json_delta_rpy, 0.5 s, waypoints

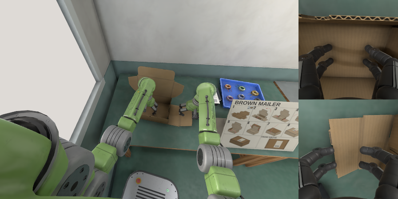R 555 -117 814, 0 13 -99, -5 99 12, 50, tips 18 -35 132, 18 31 131, -18 31 131, -18 -34 132. L 530 147 797, 2 -1 -100, -5 100 -1, 71, tips 19 44 146, 18 -44 146, -18 -44 147, -18 44 146. Base. Camera 99 18 1526, 57 16 -80, 26 -96 0

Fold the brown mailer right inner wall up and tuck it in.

{"right": {"position": {"x": 0.8, "y": 7.9, "z": 6.6}, "rotation": {"roll": 1.3, "pitch": 0.3, "yaw": 0.0}, "grip": 0.22, "thumb": {"thumb_x": 0.0, "thumb_y": 7.0, "thumb_z": -1.0}, "index": {"index_x": 0.0, "index_y": -6.0, "index_z": -2.0}, "middle": {"middle_x": 0.0, "middle_y": -6.0, "middle_z": -2.0}, "ring": {"ring_x": 0.0, "ring_y": 9.0, "ring_z": -2.0}}, "left": {"position": {"x": -6.4, "y": -3.0, "z": -18.9}, "rotation": {"roll": -0.2, "pitch": 1.0, "yaw": 0.1}, "grip": 0.69, "thumb": {"thumb_x": 0.0, "thumb_y": 0.3, "thumb_z": 0.0}, "index": {"index_x": 0.0, "index_y": -16.1, "index_z": 1.0}, "middle": {"middle_x": 0.0, "middle_y": -0.4, "middle_z": 0.0}, "ring": {"ring_x": 0.0, "ring_y": -8.8, "ring_z": 1.3}}, "base": {"forward": -0.1, "left": -0.1, "turn_left": 0.0}}
